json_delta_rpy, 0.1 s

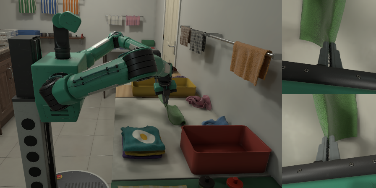R 585 -24 137, 16 32 -93, 99 0 17, 4. L 585 193 138, 17 -32 -93, -98 1 -18, 4. Base. Camera 315 -1192 610, 11 93 -34, 99 -10 3

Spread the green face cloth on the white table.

{"right": {"position": {"x": 10.8, "y": -0.3, "z": 12.8}, "rotation": {"roll": 0.2, "pitch": -1.1, "yaw": 0.0}}, "left": {"position": {"x": 9.8, "y": -0.2, "z": 13.3}, "rotation": {"roll": -0.3, "pitch": -1.3, "yaw": -0.1}}}
